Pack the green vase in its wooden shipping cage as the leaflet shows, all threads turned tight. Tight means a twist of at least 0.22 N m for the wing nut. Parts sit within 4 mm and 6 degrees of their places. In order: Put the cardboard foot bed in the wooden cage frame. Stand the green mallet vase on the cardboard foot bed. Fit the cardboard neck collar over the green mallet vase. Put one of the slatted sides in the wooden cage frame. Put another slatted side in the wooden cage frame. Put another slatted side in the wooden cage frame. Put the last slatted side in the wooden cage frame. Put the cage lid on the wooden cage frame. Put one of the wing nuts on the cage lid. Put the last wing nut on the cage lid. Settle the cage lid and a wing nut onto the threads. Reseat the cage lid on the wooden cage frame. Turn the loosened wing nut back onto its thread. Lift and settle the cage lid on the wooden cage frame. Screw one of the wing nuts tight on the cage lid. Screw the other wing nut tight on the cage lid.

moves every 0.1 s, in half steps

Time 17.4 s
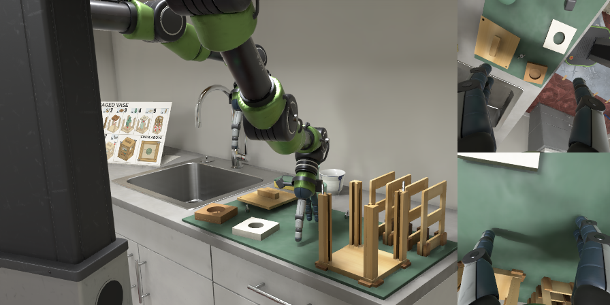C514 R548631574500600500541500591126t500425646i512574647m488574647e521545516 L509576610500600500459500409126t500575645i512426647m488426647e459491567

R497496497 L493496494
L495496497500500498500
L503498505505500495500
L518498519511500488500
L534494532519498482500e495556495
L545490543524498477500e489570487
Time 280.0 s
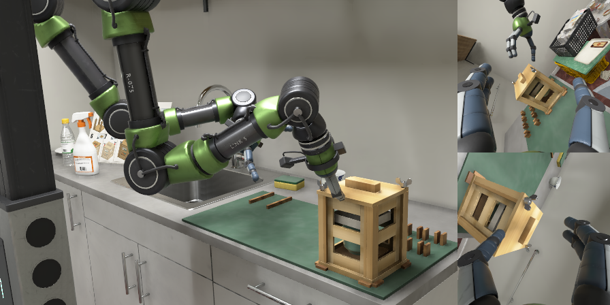C514 R555576512539550578491418557096t500443646i512556647m488556647e458567508 L524574557542514411444581486126t500575645i512426647m488426647e424555599

R511496488555570513500
R509500490553568512500
R509516490547558511500
R506540493539548509500
R503566495525532506500
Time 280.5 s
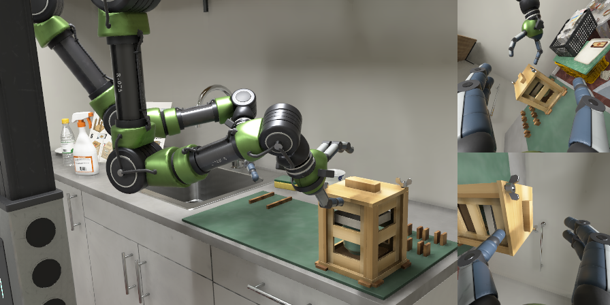C514 R558579510568528567517404523096t500443646i512556647m488556647e448567512 L523574557542514411444581486126t500575645i512426647m488426647e424555599

R500584498516520504500
R498578498
R498562500
R496534499
hold
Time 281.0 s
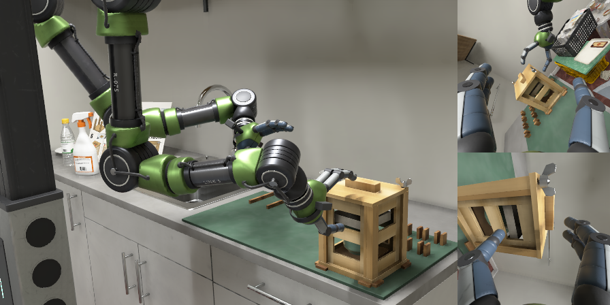C514 R558593509572526565519403517096t500443646i512556647m488556647e444567514 L524574557542514411444581486126t500575645i512426647m488426647e424555599

R496502501
hold
hold
R500498502
R503498505
R508496510
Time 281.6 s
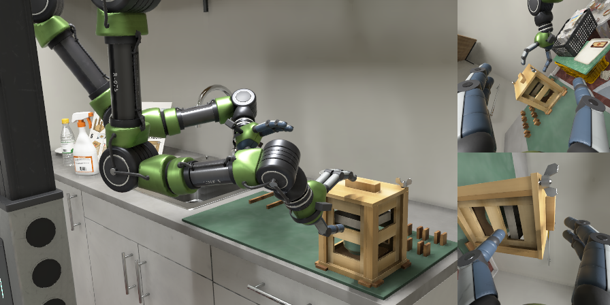C514 R559593510572526564519403517096t500443646i512556647m488556647e444567514 L524574557542514411444581486126t500575645i512426647m488426647e424555599

R513496515
R515496516
R516498518
R515498516
R513496513
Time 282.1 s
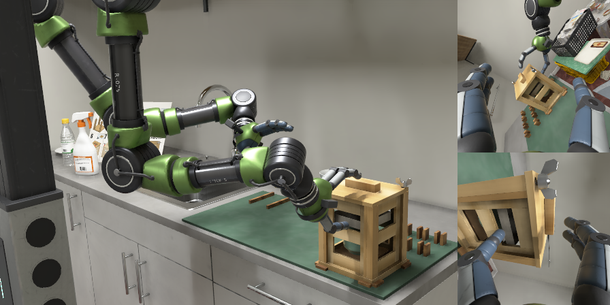C514 R562593513572526564519403517096t500443646i512556647m488556647e446567513 L524574557542514411444581486126t500575645i512426647m488426647e424555599

R510496510
R506498508
R503498507
R503498507
hold
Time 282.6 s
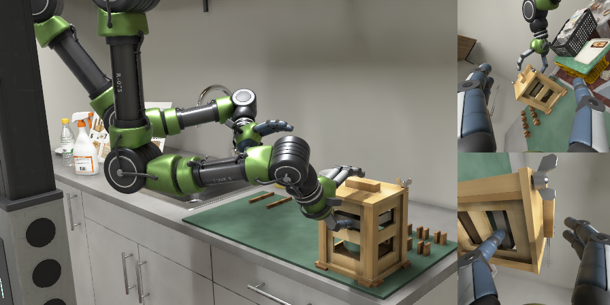C514 R564593515572526564519403517096t500443646i512556647m488556647e447567513 L524574557542514411444581486126t500575645i512426647m488426647e424555599

R501498504
hold
R500498502
hold
hold
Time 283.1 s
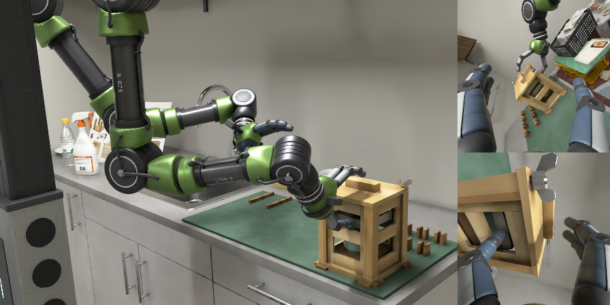C514 R565593515572526564519403517096t500443646i512556647m488556647e447567512 L524574557542514411444581486126t500575645i512426647m488426647e424555599

hold
R495498497
R489498493
R482498488
R475498482
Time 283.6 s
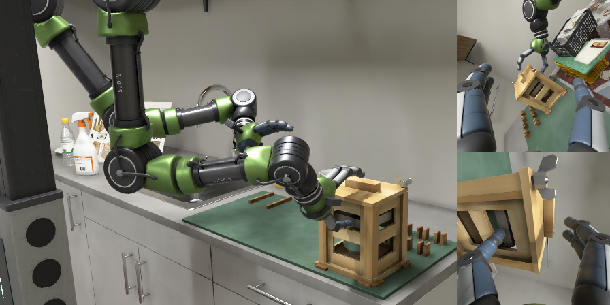C514 R564593514572526564519403517096t500443646i512556647m488556647e446567513 L524574557542514411444581486126t500575645i512426647m488426647e424555599

R470498477
R469498474
R474498480
R481498485
hold
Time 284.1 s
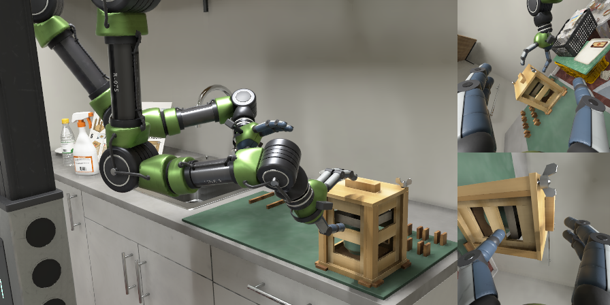C514 R559593510572526564519403517096t500443646i512556647m488556647e444567514 L524574557542514411444581486126t500575645i512426647m488426647e424555599

hold
R496498499
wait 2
R491490496498498500500t500508500i500493500m500492500 L506506501507498497500
R487482495494492499500t500512500i500489500m500489500 L520518503513494495500
R481468494484482498500t500512500i500489500m500489500 L544536506527490492500
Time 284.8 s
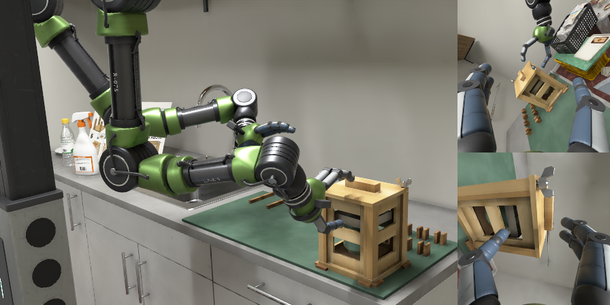C514 R557591509570527566518404520080t500451646i512549647m488548647e444567515 L526576558544517412445583489126t500575645i512426647m488426647e425554599

R482458498474470496500t500511500i500489500m500489500 L562552508540486489500
R485450505462456495500t500512500i500489500m500488500 L579560512551484483500
R491446514452446493500t500512500i500488500m500488500 L587562516558482479500
R493444521446438492500t500512500i500488500m500488500 L590554521562484473500
R492446525445436491500t500512500i500488500m500488500 L589546525564488470500
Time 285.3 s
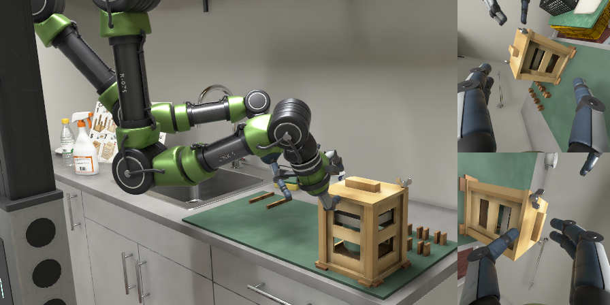C514 R555581511547547575502415552047t500468646i512533647m488532647e451567511 L544589561557540429458589516126t500575645i512426647m488426647e432550595

R492452527446436492500t500507500i500488500m500488500 L585530524565494468500
R491458529446436494500t500506500i500494500m500494500 L581518521563498465500
R493466529444436493500t500504500i500494500m500496500 L576502516561502465500
R493472529444436493500t500508498i500495498m500495498 L574492509560506462500
R493482529445436491500t500501500i500499500m500499500 L569480502560510462500
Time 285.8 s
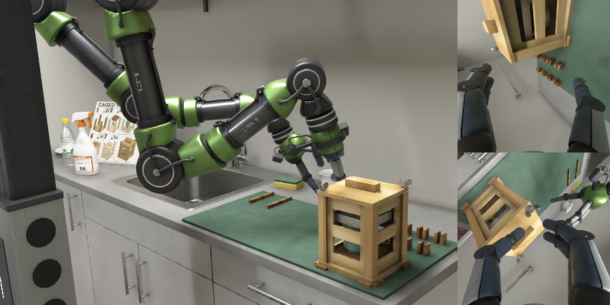C514 R553574517515575564466443575026t500478645i512522646m488521646e464566508 L562592565569552449481581556126t500575645i512426647m488426647e440543590

R491488531446436492500i500499500m500499500 L567472493558514462500
R491494531446434492500t500498501 L558472487553516465500
R490502533444434493500 L549478483546516468500
R490508533445436491500 L535496483534512475500
R488514532446438492500 L521512488522508483500
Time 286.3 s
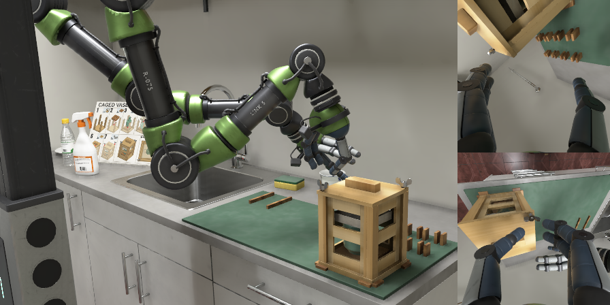C514 R551575523496595531429476566028t500477646i512522647m488522647e469566512 L574589563575551458505559581126t500575645i512426647m488426647e446537584

R489520528450442493500 L508522494512504491500
R490524524458450494500 L499524496
R492524519468464495500
R493520511481478496500 L496506499
R495512505490488498500
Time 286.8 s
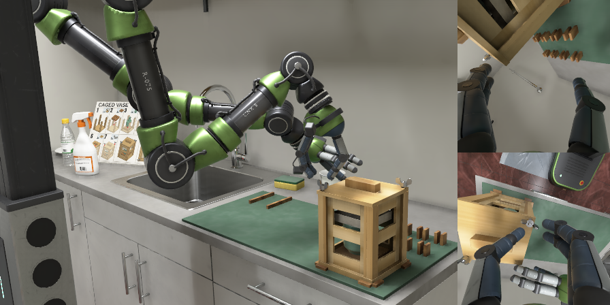C514 R550580527495600503411494545028t500477646i512522647m488522647e465566514 L575593562576550459508555583126t500575645i512426647m488426647e447535582

hold
hold
hold
L496504501
L496508501
L496512501
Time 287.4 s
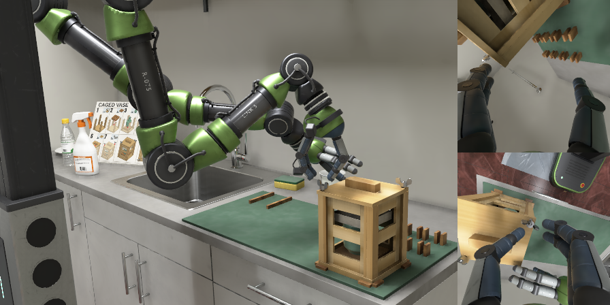C514 R550581527495600502410494544028t500477646i512522647m488522647e464566514 L575594562576550459508555583126t500575645i512426647m488426647e448535582

R496500501 L498510502
R496510501 L496510501
R496520501 L496506501
R496526499 L496504499
R496524499500502500500 L496502499
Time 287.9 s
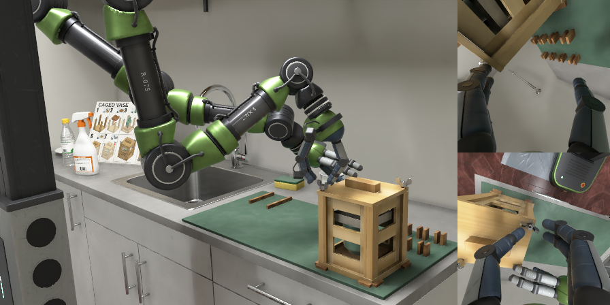C514 R550584527494600503411494544028t500477646i512522647m488522647e463566514 L575596562576550459508555583126t500575645i512426647m488426647e448534582

R495514495500514500500
R494506492500528498500
R490500490500538498500
R488498491500542500500
R483498492500544500500
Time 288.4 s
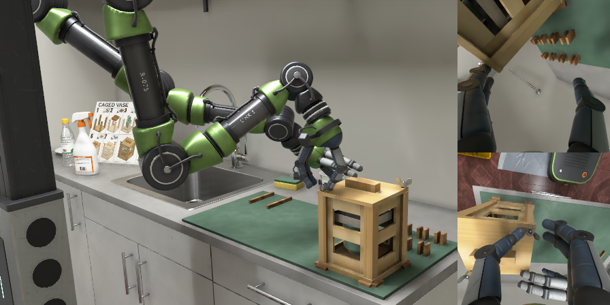C514 R549586526496600504420494560028t500477646i512522647m488522647e462567514 L575596562576550459508556583126t500575645i512425646m488426647e449534582

R482498496500544500500
R480498499500544500500
R480498506500544500500t500501499 Li500501501
R481498510500542502500 Li500502501
R483496512500538502500t500502499 L496498501
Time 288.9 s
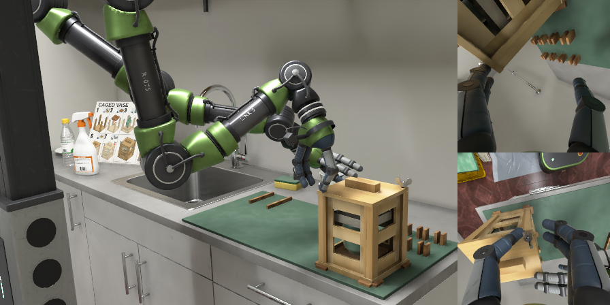C514 R546586526497600505444494583030t500475646i512522647m488522647e463566514 L575596562576550459508556583126t500575645i512425647m488426647e449534582

R488484508500516502500
R491472502500490500500t500503499
R492464498500456500500t500504499
R494466501500432500500
R499476514500412500500
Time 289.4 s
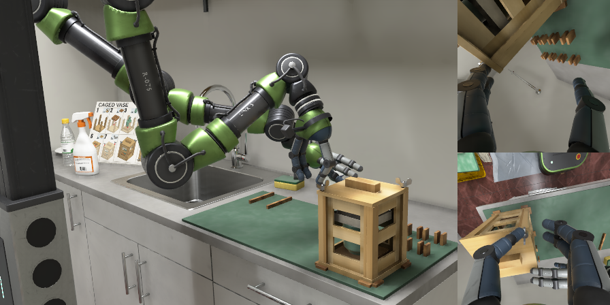C514 R544581526496600505435493576027t500477645i512522647m488522647e463566514 L575596562576550459508556583126t500575645i512425647m488426647e449534582

R508490528500402498500t500501500
R512502529500402498500t500499501 Li500503500
R508510518500412498500
R503510507500440498500
Li500502501
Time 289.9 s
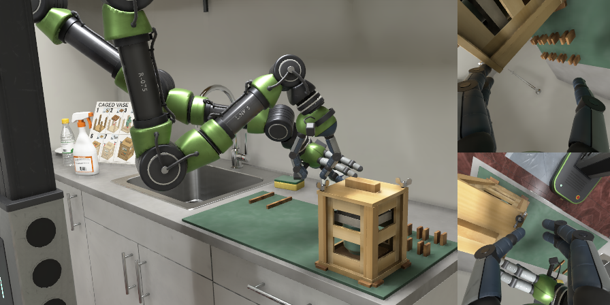C514 R546581531494600501402494520028t500477646i512522647m488522647e460567513 L575596562576550459508556583126t500575645i512426646m488426647e449533582

R498500500
hold
hold
R498498502500500500500 Li500502501
hold
R494502499500494500500
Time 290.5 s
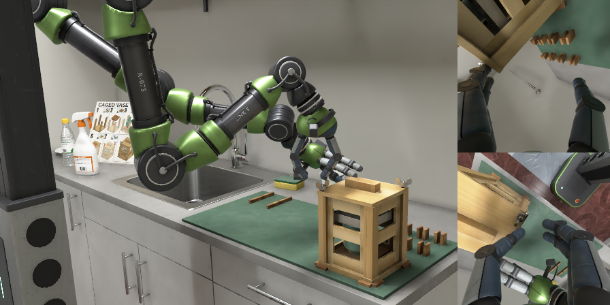C514 R547581531494600501401494516028t500477646i512522647m488522647e460567513 L575596562576550459508556583126t500575645i512426646m488426647e449534582

R493512496500482500500
R493520496500478500500 L496500499
R495522497
R498518498500496500500
R505510497500506500500 Li500503502
